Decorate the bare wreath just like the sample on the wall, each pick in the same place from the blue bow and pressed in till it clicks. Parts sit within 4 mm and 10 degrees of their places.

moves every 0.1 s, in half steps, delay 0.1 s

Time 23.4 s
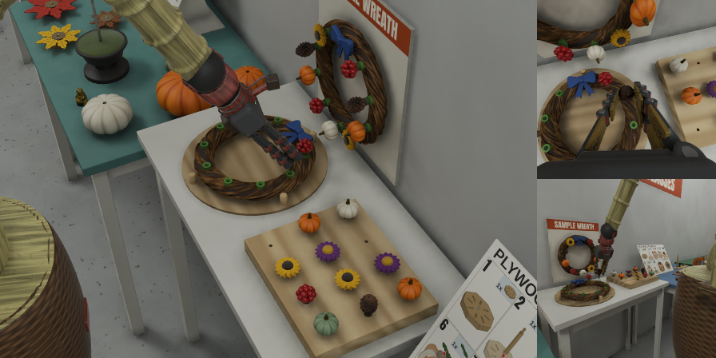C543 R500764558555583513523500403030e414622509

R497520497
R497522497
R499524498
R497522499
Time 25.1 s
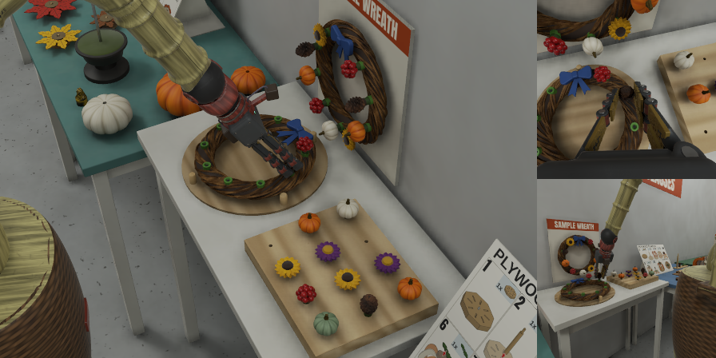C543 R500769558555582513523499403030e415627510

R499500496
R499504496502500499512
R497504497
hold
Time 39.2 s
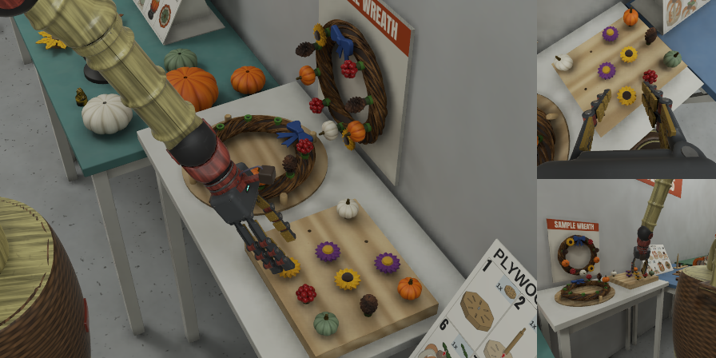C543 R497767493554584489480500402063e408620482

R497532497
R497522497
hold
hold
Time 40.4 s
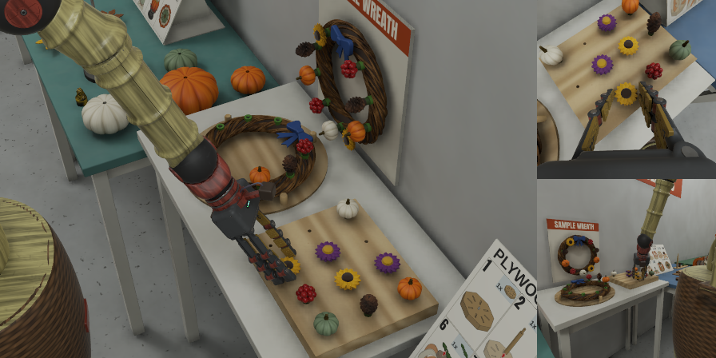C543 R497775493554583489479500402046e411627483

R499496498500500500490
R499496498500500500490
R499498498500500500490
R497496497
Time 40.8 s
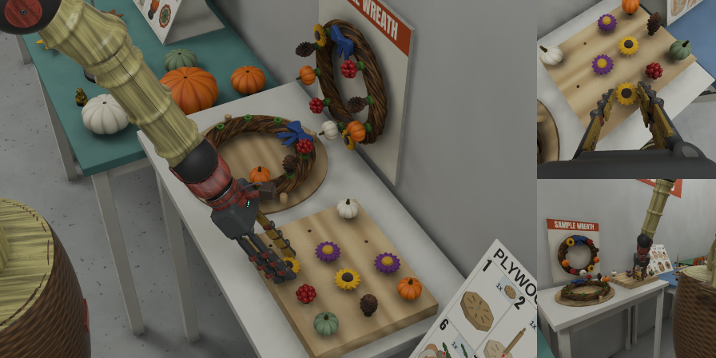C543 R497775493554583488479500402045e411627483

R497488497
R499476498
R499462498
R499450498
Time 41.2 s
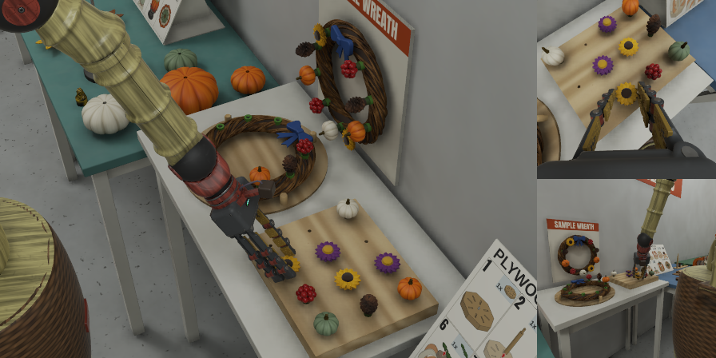C543 R497774493554583489479500402045e410625483

R499436498
R499424503
R492428513500498500500
R482442529500494500500
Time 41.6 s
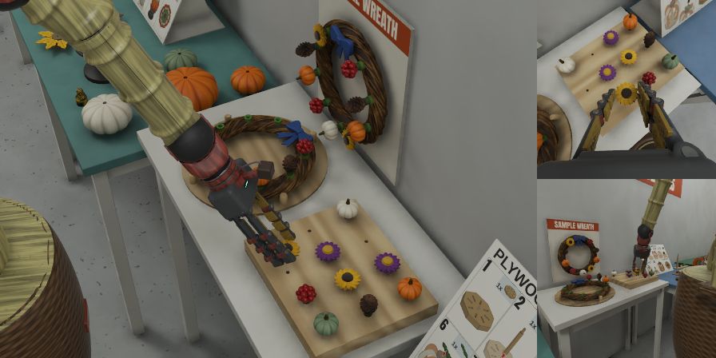C543 R497761494554583489480500402045e407615482

R471464554500486500500
R461480574500478500500
R455492587500474500500
R450494590501474502500
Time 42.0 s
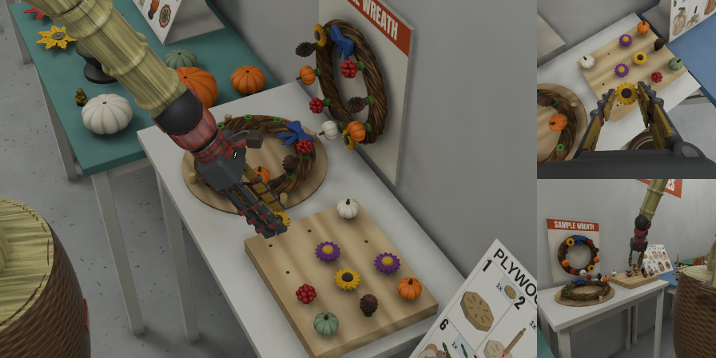C543 R493753502555583492486500401045e401609484

R450494592503474501500
R450494592503474501500
R448494593503474501500
R449494595501474502500
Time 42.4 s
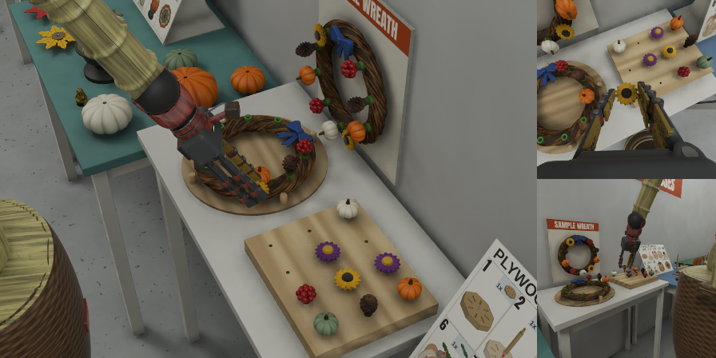C543 R482752524556583503506499400045e396608488

R450496592501474502500
R454496589503474501500
R461500572503476501500
R468506551503482501500
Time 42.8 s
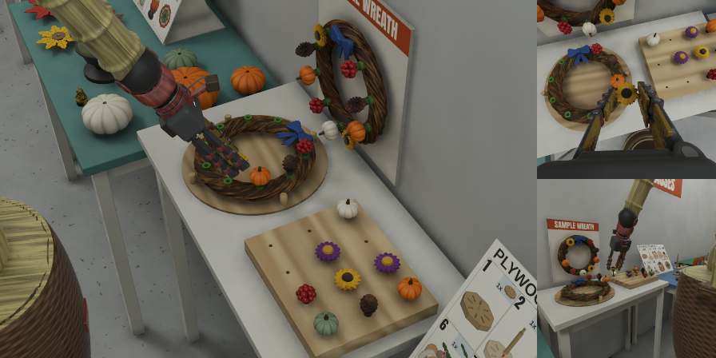C543 R472751543554583512524499403045e392607494

R480522534502488499500
R487532523
R491534511
R497524503
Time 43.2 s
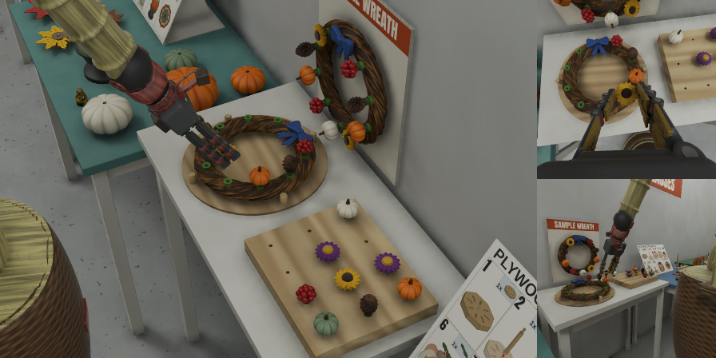C543 R467756552553583518533499405045e392611497

R497512497
hold
hold
R499496498
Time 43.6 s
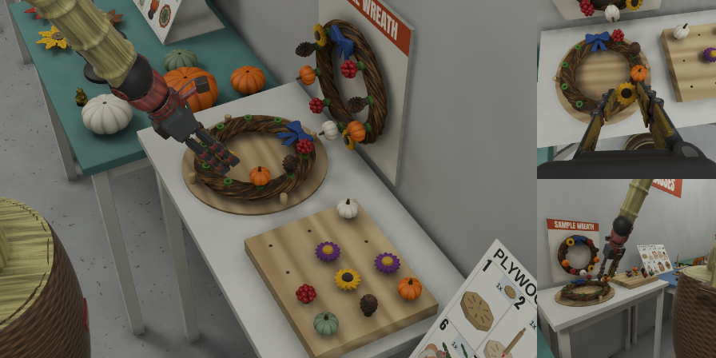C543 R467760553553583518533500405045e392615498

hold
hold
hold
hold
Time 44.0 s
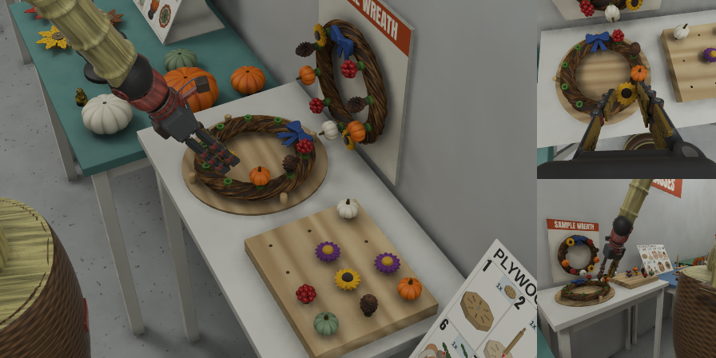C543 R467760553553583518533500406045e392615498

R497504499
R500514500501500502500
R500526500
R499530498
R497528497
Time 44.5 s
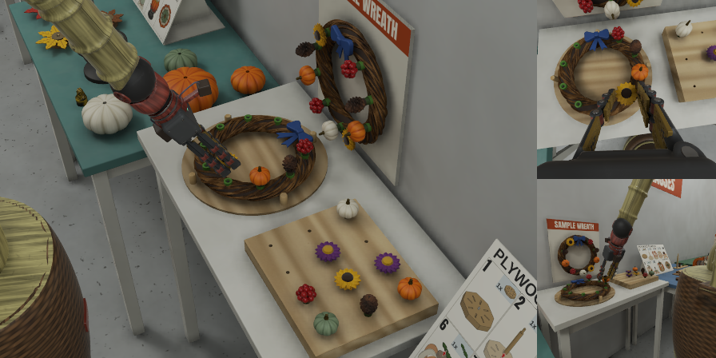C543 R467763553552584518533500406045e394617499

R497522497
R497522497
R497522497
R499522498
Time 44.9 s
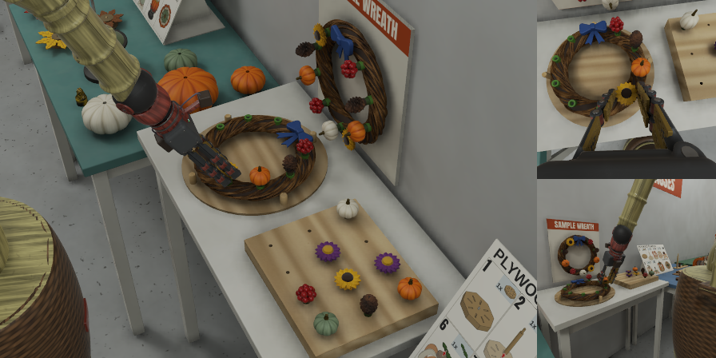C543 R467768553552584518533500405045e394622500

R499522498
R497520497
R497522497
R499514496
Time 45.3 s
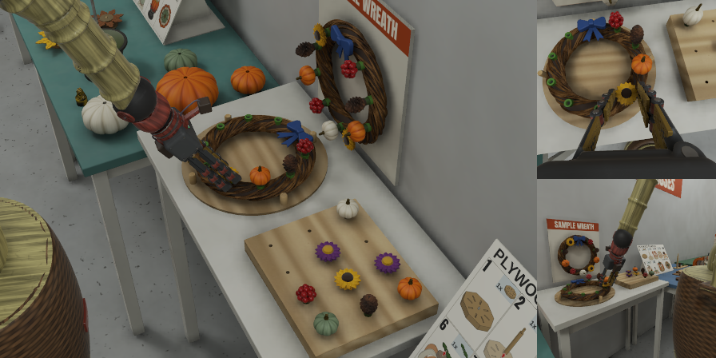C543 R467772553553583519533500405045e394626500

R499504496
R497494497
R497486497
R497484497
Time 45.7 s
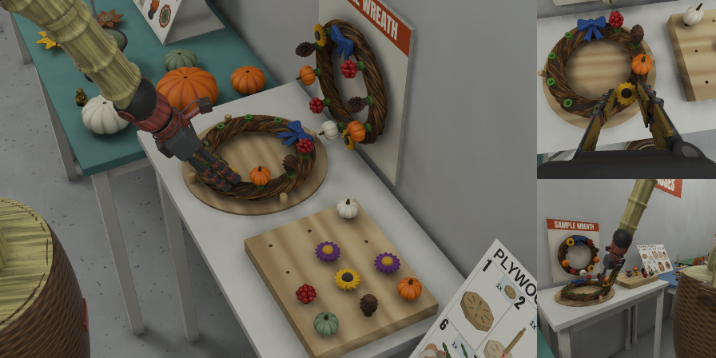C543 R467772553552583518533500406045e395625500

hold
hold
hold
hold
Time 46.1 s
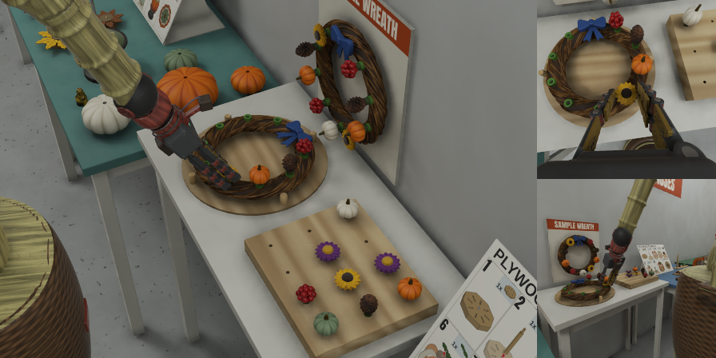C543 R467771553551584518533500406045e395623501

R499500498
R499506498502500499512
R499506498
hold
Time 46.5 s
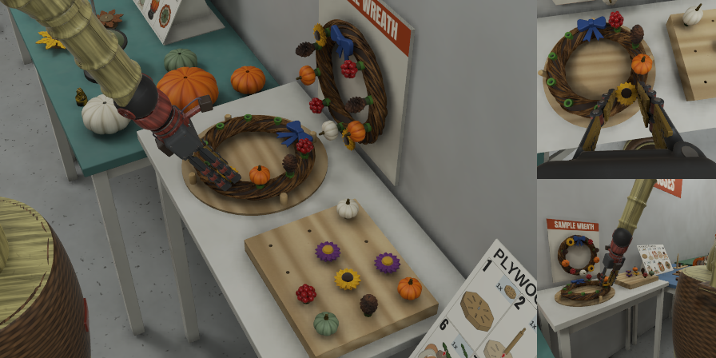C543 R467771553552584518533500406045e395624501

hold
hold
hold
hold
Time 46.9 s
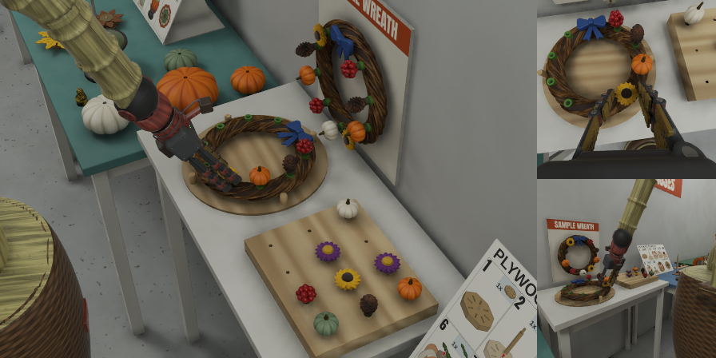C543 R467772553552584518533500406050e395625501

hold
R497494499
R499484498
R499470498
R503444495
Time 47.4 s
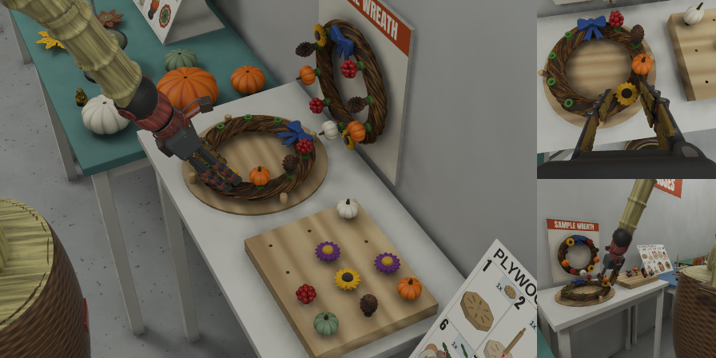C543 R467771553552584518533500406057e395624500

R508426493500502500500
R529430486499504498500
R553450476499508498500
R578476468500514500500
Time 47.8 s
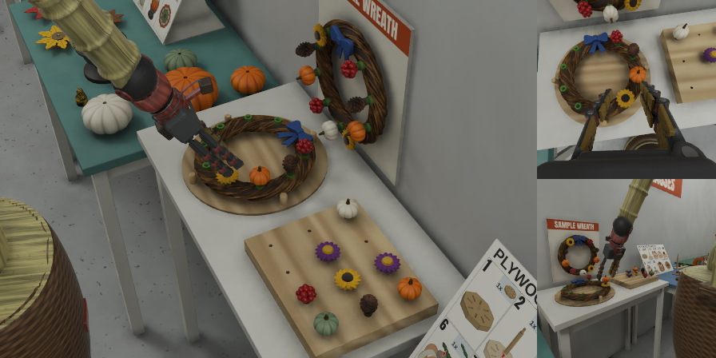C543 R468760552552583518532501405057e394614498

R592494461500516500500
R599506457499516498500
R599504455499516496500
R597504455501516496500
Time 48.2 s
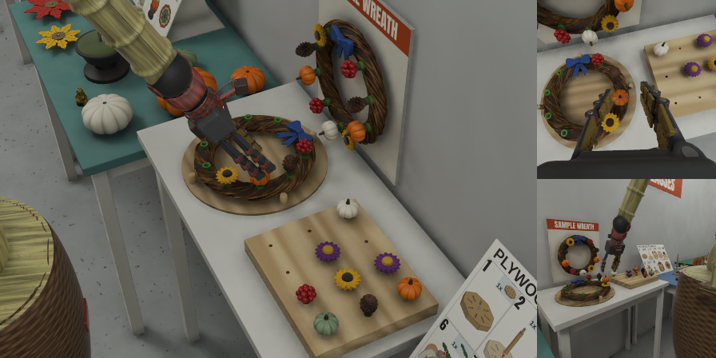C543 R488757545554584512522500402057e404614498

R598504457501516497500
R599504457499516498500
R599504457499516496500
R592504461501516496500
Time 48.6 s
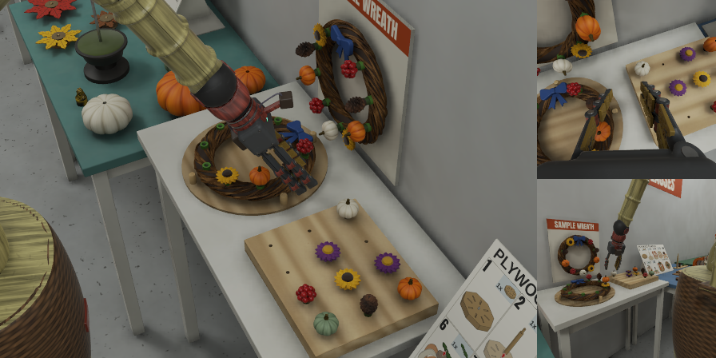C543 R509758536555583506511500401057e417617499

R579504464501514496500
R558498472499510498500
R536498482499506498500
R516496492
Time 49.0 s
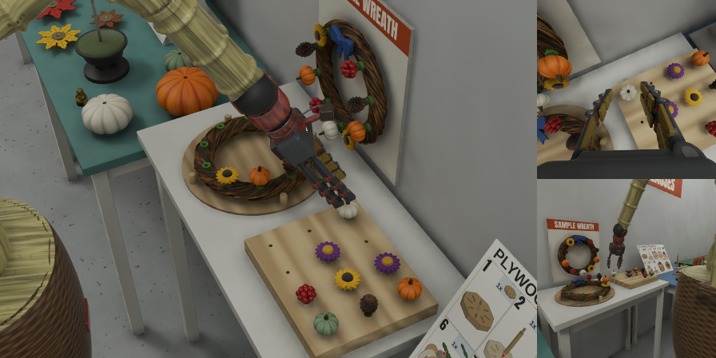C543 R526760528556583501502500400057e428621498

hold
hold
hold
hold
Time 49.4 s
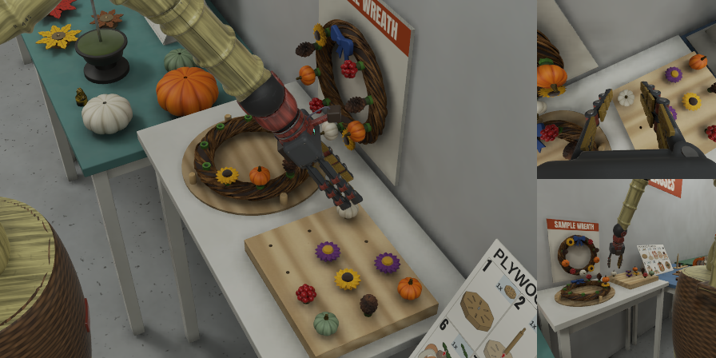C543 R528760528557582500500500400057e429622498

hold
hold
hold
R497502499
R496514499
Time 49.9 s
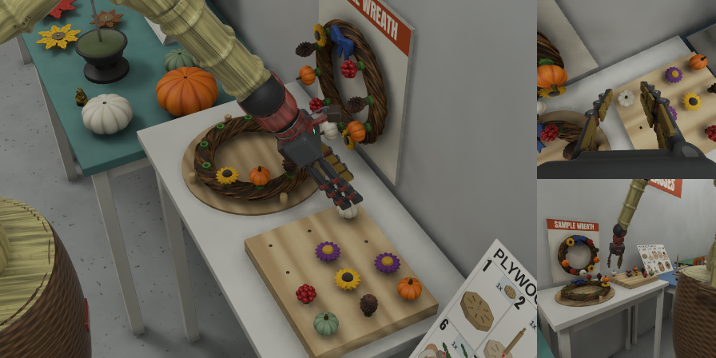C543 R528760528557582500500500400057e429622498

R496530499
R496542499
R496546499
R497544499
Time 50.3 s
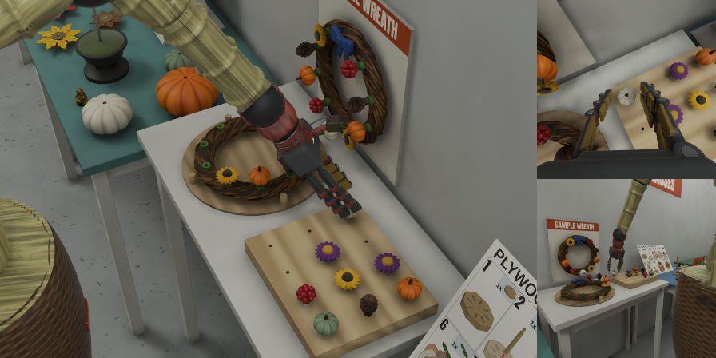C543 R528766528557582500500500400057e430627499

R497530497
R497518497
R497506497
hold
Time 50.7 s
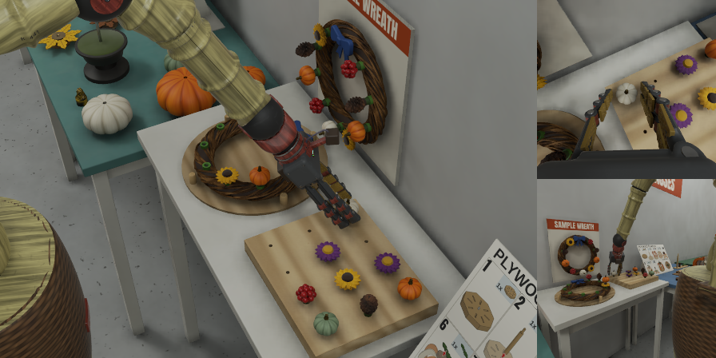C543 R528774528557582500500500400057e432633500

hold
R499496498500500500460
R499498498500500500460
R497498499500500500460
hold
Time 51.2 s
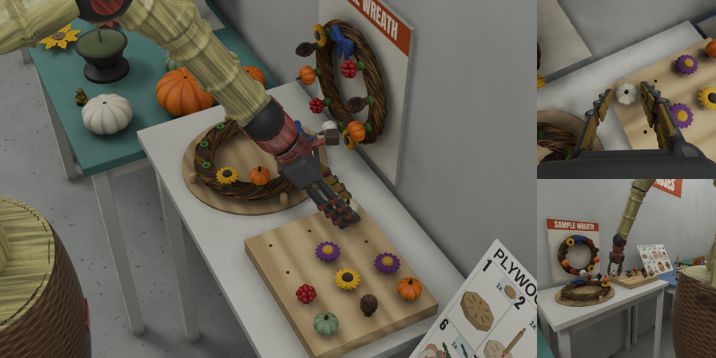C543 R528774528557582500500500400057e432634500

hold
R497496497500500500460
R499496496500500500460
R499498496502500499490
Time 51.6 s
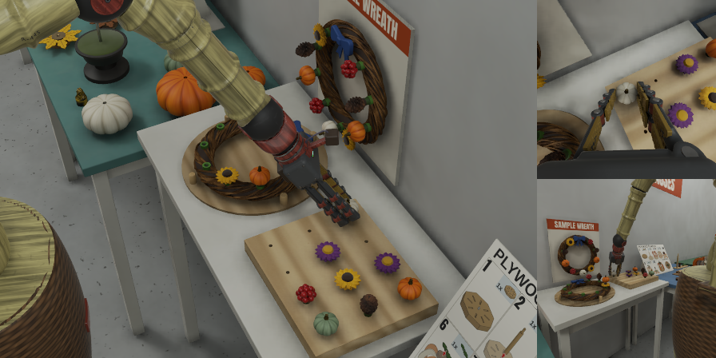C543 R528774528557582500500500400042e432634500

R499498496502500499490
R497496497499500498490
hold
R497486499500500500500
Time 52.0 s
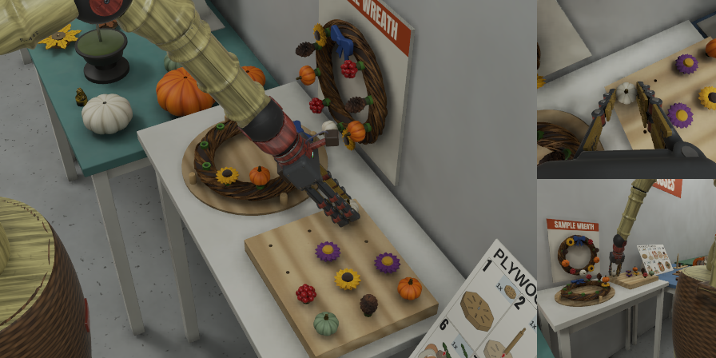C543 R528774528557582501500500400041e432634500

R499474498
R499460498
R497450497
R497432499
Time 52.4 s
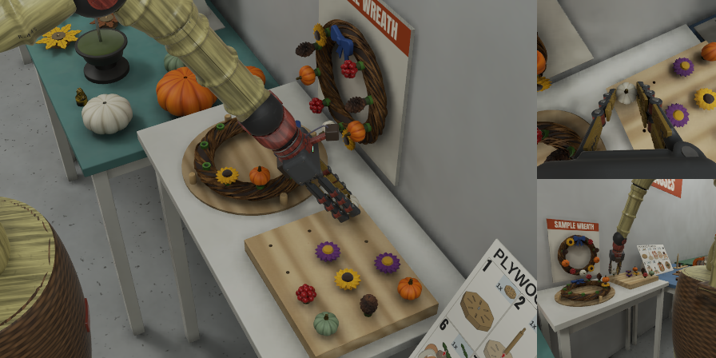C543 R528771528557582500500500400041e431630500

R494422502
R482428508500498500500
R463446516500494500500
R437466527500486500500
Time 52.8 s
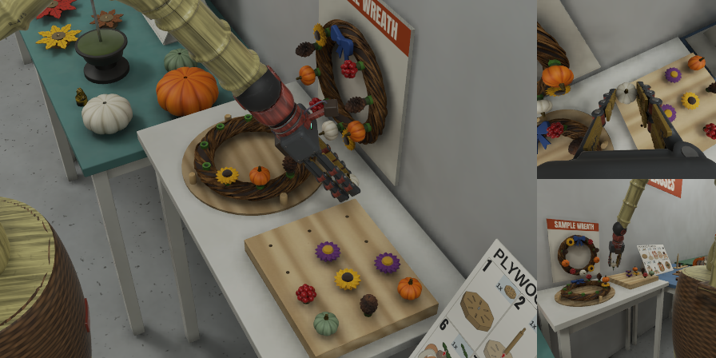C543 R527758529558582501501500400041e426619498

R418482538500478500500
R405492544500476500500
R401494545501476502500
R399496546501476502500
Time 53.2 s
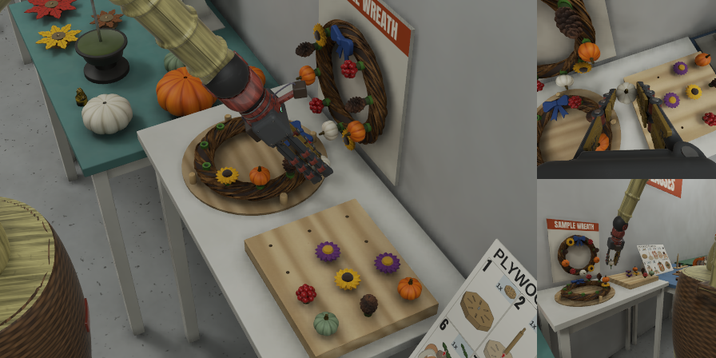C543 R511752537558581508514500401041e415614497

R400498548501476502500
R400496548501476502500
R402496547501476502500
R401496545501476502500
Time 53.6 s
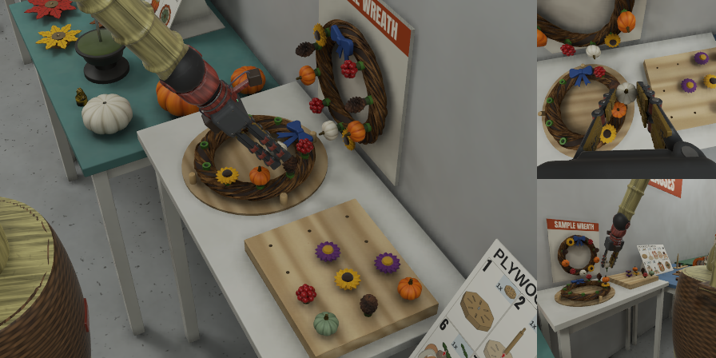C543 R490751547555582517530499405041e402612496

R402496547501476502500
R402494547501476502500
R406496546501476502500
R421498536501478502500
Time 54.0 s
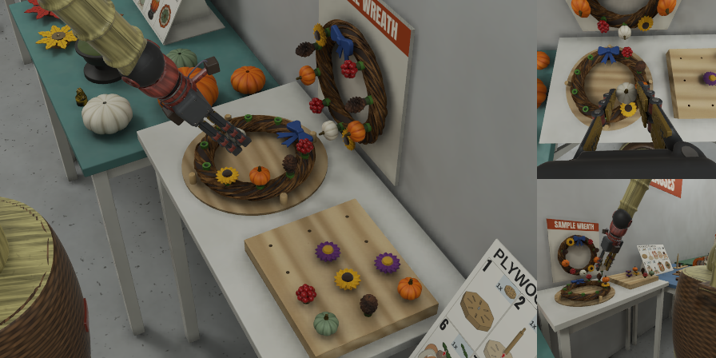C543 R470751558551582526546499411041e391611494

R441506526503480501500
R461520517
R472532511
R485534505
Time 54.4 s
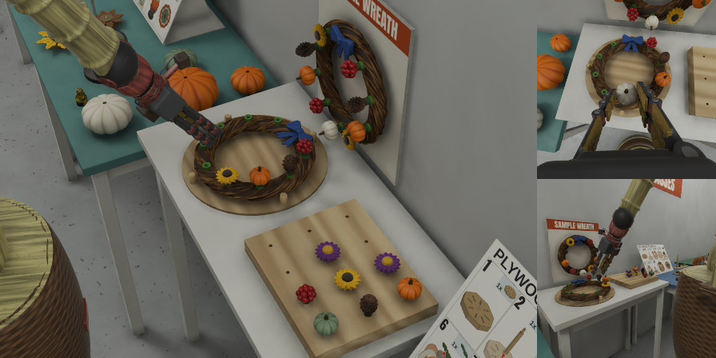C543 R457753564547582533557500418041e385614493

R492526501
R497512497
hold
hold
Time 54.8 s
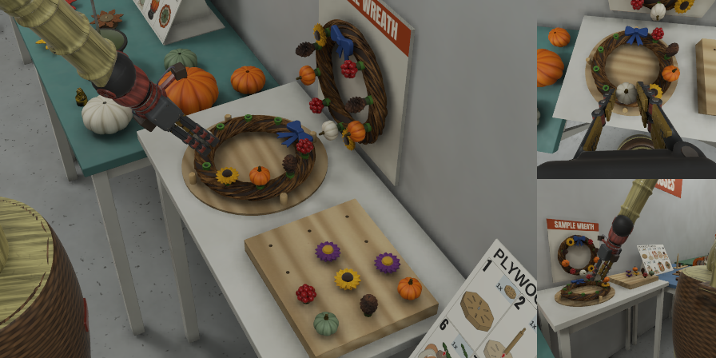C543 R455759565547582533557500418041e384619493

hold
hold
hold
hold
R499504498
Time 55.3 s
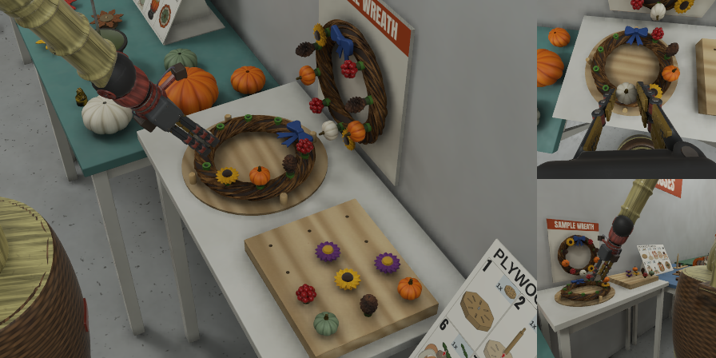C543 R455759565547582533557500418041e384619493

R499514498498498501500
R499526496
R499532496
R497530497
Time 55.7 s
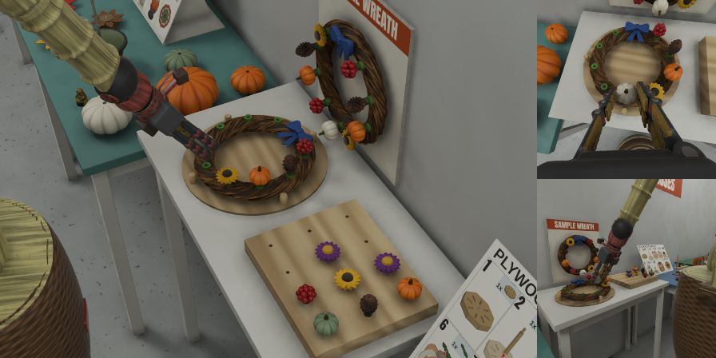C543 R455762566547582532558500418041e385621495

R497522497
R497520497e506520511
R499522496
R499524496
